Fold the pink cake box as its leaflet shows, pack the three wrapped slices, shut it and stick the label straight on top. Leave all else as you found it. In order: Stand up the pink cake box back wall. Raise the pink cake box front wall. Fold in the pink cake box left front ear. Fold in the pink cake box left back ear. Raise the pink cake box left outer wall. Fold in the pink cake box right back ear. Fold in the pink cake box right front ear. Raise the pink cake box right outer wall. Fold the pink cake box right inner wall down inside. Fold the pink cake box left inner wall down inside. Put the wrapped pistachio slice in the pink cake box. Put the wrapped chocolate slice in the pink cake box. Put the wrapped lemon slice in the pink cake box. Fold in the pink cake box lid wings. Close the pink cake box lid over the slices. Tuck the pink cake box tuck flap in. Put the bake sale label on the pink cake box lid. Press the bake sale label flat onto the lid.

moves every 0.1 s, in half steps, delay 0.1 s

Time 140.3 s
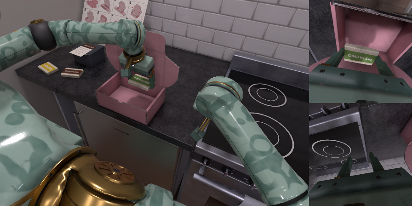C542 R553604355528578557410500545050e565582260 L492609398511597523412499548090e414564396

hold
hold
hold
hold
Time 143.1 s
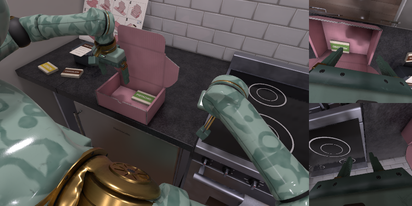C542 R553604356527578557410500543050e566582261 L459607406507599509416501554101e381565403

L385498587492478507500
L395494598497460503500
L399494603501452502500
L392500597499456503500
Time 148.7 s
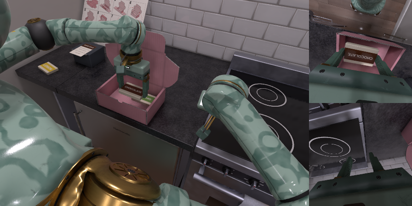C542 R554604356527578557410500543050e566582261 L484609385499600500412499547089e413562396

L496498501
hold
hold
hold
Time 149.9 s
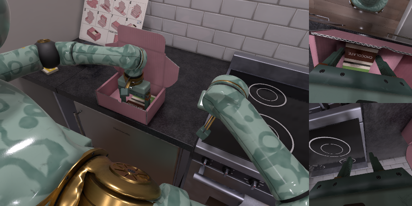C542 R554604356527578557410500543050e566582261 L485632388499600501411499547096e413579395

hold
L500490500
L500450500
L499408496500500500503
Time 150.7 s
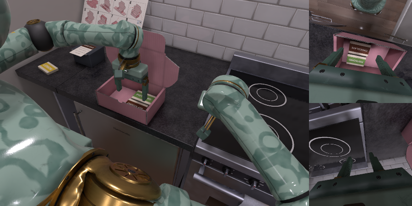C542 R554604356527578557410500543050e566582261 L480608384501600502410500544096e409561398

L407468557505472494497e398486528
L399480591506466494500
L395486607506464494497
L394486609506464492500
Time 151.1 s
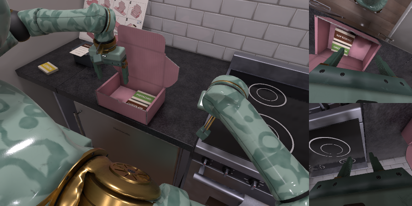C542 R553604356527578557410500543050e566582261 L460603400505600507403504524090e386558403

L391490606506464494497e390510497
L389498600505464496500e398516490
L385514589500462500497e405516484
L378530579497460505500e412518480
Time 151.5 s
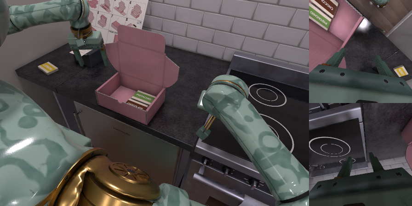C542 R553604356527578557410500543050e566582261 L434603423506599510400507494084e363561401

L373534570494458506497
L370532566492456507500
L369520564493454504497
L367508565494450502500
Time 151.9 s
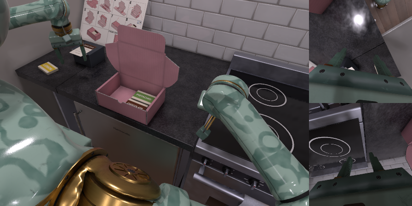C542 R553604356527578557410500543050e566582261 L406609437500600506408502461078e348564395

L366502566494446500497
L367500563494446500500
L367500563494446500497
L376498560496450499500
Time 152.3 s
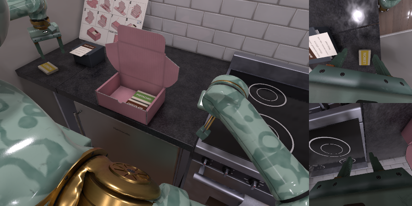C542 R553604356527578557410500543050e566582261 L381609449500600501427500432072e339563391

L422498537498468501500
hold
L501498502
hold
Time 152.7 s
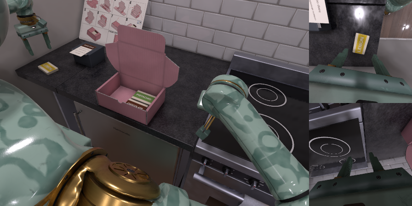C542 R554604356527578557410500543050e566582261 L371609454499600499437499422072e338563390

L500504500
L500536500
L502572499
L501590497
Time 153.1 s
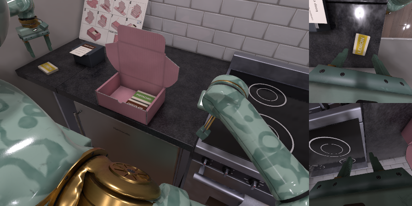C542 R553604356527578557410500543050e566582261 L371619454499600499437499423072e338566390

L499586498
L499568498
L501548497500500500497
L501526497500500500496
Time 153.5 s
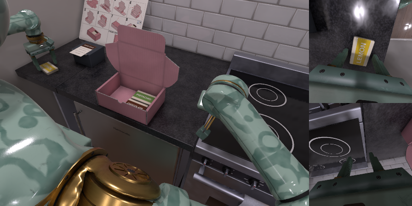C542 R553604356527578557410500543050e566582261 L371633454499600499437499423068e338572390

L500508500
L500498500502500499497
hold
L499498498500500500497
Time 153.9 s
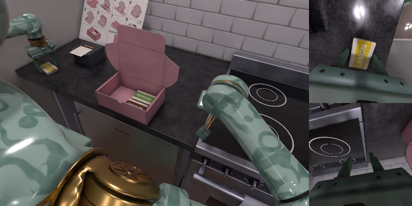C542 R553604356527578557410500543050e566582261 L371633454499600500437499423065e338572390

hold
L500500500500500500497
hold
L500498500500500500497
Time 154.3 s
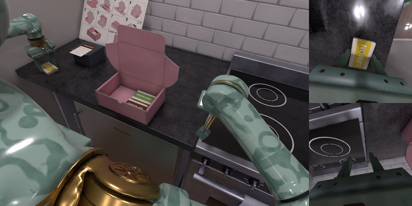C542 R553604356527578557410500543050e566582261 L371633454499600500437499423058e338572390

hold
hold
L499492498
L499450498
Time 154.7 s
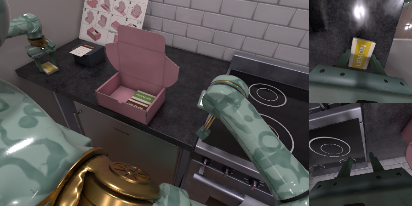C542 R553604356527578557410500543050e566582261 L371632454499600500437499423058e338572390

L499406498
L507390496500502500500
L519400488499508498500
L552428471497520497500
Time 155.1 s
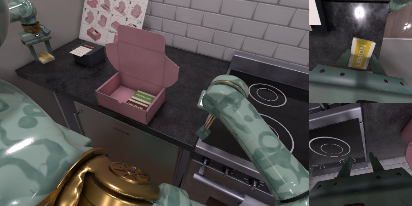C542 R553604356527578557410500543050e566582261 L373612453500600500435500424058e338565390

L582458453496530495500
L604478438496538493500
L613488433496542493500
L618492429496544493500
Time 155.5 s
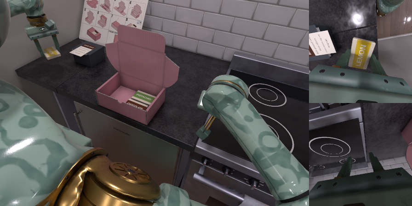C542 R553604356527578557410500543050e566582261 L393606441503600497418501443058e341563392

L618492429496546493500
L616494430499552496500
L611498433500558500500
L606500437502566506500
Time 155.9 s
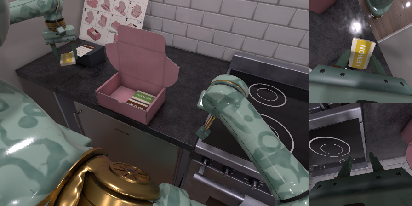C542 R553604356527578557410500543050e566582261 L417605427504600495403502477058e351562397

L604502438505572509500
L605504441507568510500
L606506443507560508500
L611508446504548501500e602512512
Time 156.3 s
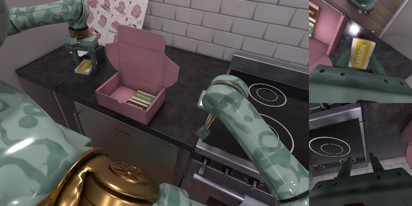C542 R554604356527578557410500543050e566582261 L442606414494600500405494530058e372561402

L620510447501536496500e606520504
L622512449499524492500e608522497
L615510453499518492500e598520490
L574506470498510494500
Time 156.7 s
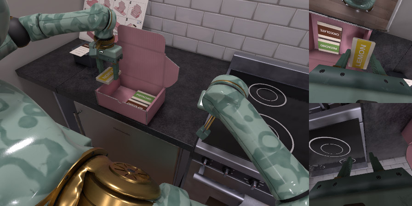C542 R554604356527578557410500543050e566582261 L467609403498600500412498547058e394565402

L526502490499502496500
L500500500
hold
L501504502
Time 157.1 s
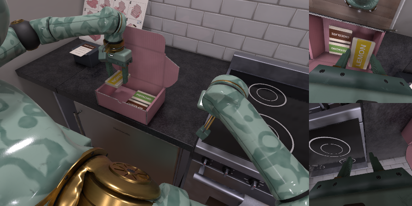C542 R553604356527578557410500543050e566582261 L468609403499600500412499547058e397566401

L502538506
L502572512
L502588514
L503582510
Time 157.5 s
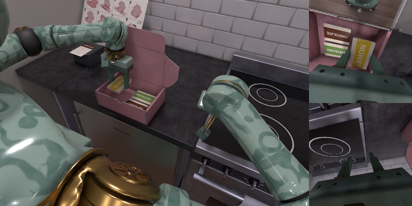C542 R553604356527578557410500543050e566582261 L469622405499600500411499547058e397575401

L503566503
L500546500502500499507
L500522500
hold
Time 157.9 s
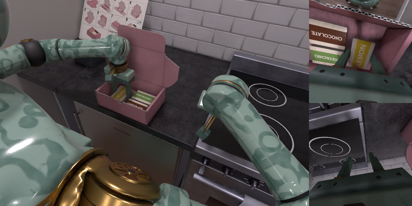C542 R553604356527578557410500543050e566582261 L469632406499600500411499547065e397581400

hold
L499492498
L497452499e499476504
R498498501499502504500 L497410497e501448508
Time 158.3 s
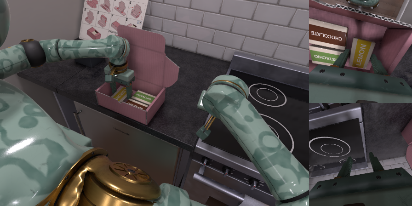C542 R554604356527578557410500543050e566582261 L469628406499600500411499547065e397580400

R489496506498518526500 L491394484
R479496513495534552500 L482402468500502500500
R475494521493542565500 L466424467510516499500
R473492521494542567500 L452448475521532500497
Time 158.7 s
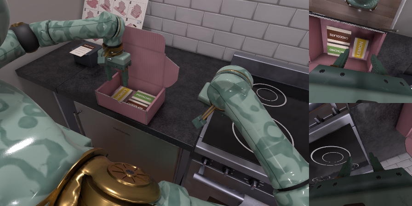C542 R550603358513586550425475561050e566583268 L465608401501600504414499550065e394566402

R473490521494542567500 L448466495533546498500
R473490519493542565500 L450478514539558496497e445516505
R471488522494544567500 L452484526540562494500e434540502
R472486524494544567500 L453484530539560490497e425554496
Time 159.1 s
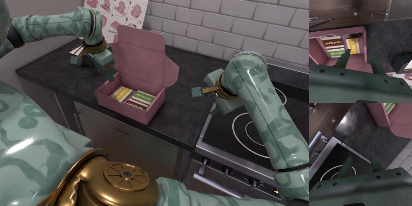C542 R545601363485587546466452581050e567583273 L455603403510596528439484577059e381568403

R474484525494542567500 L456480533532554481500
R474486525494542567500 L458480534524550471497
R474486525493542565500 L459480542512546458500
R474484525493542565500 L456478547502542447497
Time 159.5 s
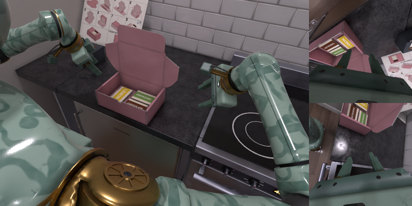C542 R539598369460577551518452586050e566584274 L446599410541584535467478592053e359585397

R477482526493540565500 L456472552493538437500
R481482525494538561500 L457468556487536433500e408564422
R483484526494534554500e492522494 L462468560486534435500e452558440
R485488526495530550500 L472470563486532442500e496550468
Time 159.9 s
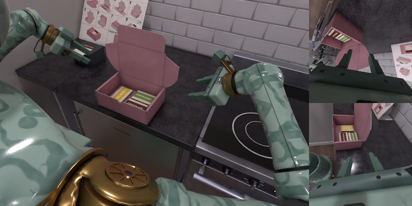C542 R535594375445556562562477575050e565588273 L436592423583555509490498599050e340598383

R486488530494524548500 L493478571487530454500
R487488533494518546500 L517486579490526469500
R486490542494502540500 L541494583495524485500
R487494550495488531500 L559500580498522494500
